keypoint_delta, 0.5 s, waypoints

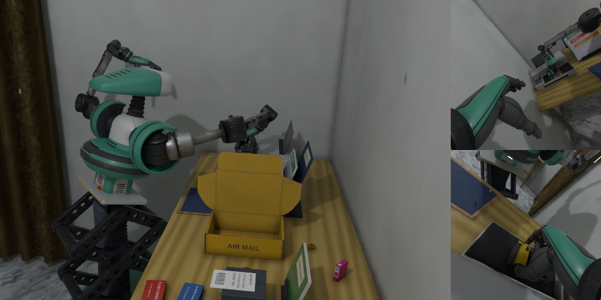R 113 645 1794, 4 100 -1, -99 5 12, 35, tips 15 12 124, 14 81 125, 6 43 72, -10 41 61, -22 39 56. L -349 344 1946, 31 95 2, -95 31 -4, 96, tips 15 12 123, 21 -106 124, 4 -106 125, -13 -107 122, -28 -104 102. Base. Camera 1534, 1 33 94, 100 -3 0

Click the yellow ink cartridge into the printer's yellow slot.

R501470499492501503501500502t500501500i500500500m500500501r500500504l501500503 L500500500 B500500500
